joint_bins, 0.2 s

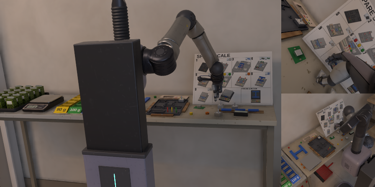R joints 127 9 -27 104 -65 31 51, 505 -327 59, 0 0 -100, 100 2 0, 49, tips 13 8 105, 20 70 106, 5 70 105, -8 34 55. Torso joints 766. Base. Camera -1205 -491 550, 92 31 -25, 30 -95 -8

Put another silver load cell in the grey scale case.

121 131 128 122 129 130 126 156 128 128 128 128 128 128 128 128 128 128 128 128 129 128 128 128
